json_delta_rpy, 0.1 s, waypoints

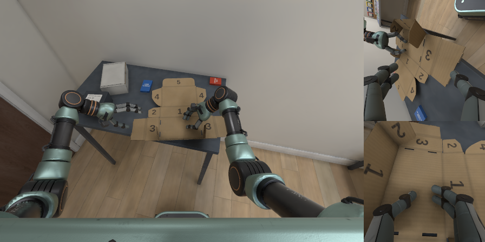R 566 -29 803, 1 63 -78, 98 15 14, 30, tips 0 -24 146, 12 22 147, -12 23 147. L 541 227 865, 16 -75 -65, -19 62 -76, 105, tips 0 62 146, 12 -60 146, -12 -60 147. Base. Head 0 55. Camera 121 2 1445, 57 0 -82, 0 -100 0

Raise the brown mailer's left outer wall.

{"right": {"position": {"x": -0.6, "y": -3.2, "z": -11.4}, "rotation": {"roll": -0.5, "pitch": -0.3, "yaw": 0.0}, "grip": 0.12, "thumb": {"thumb_x": 0.0, "thumb_y": 2.5, "thumb_z": -0.5}, "index": {"index_x": 0.0, "index_y": 0.4, "index_z": -0.2}, "middle": {"middle_x": 0.0, "middle_y": -2.9, "middle_z": -0.1}}, "left": {"position": {"x": 2.2, "y": -2.3, "z": -16.0}, "rotation": {"roll": 1.1, "pitch": -2.1, "yaw": -1.7}, "thumb": {"thumb_x": 0.0, "thumb_y": 0.2, "thumb_z": -0.1}, "index": {"index_x": 0.0, "index_y": -0.2, "index_z": -0.2}, "middle": {"middle_x": 0.0, "middle_y": -0.4, "middle_z": -0.1}}, "base": {"forward": 0.4, "left": 0.1, "turn_left": 0.0}, "head": {"pan": 0.7, "tilt": 0.1}}
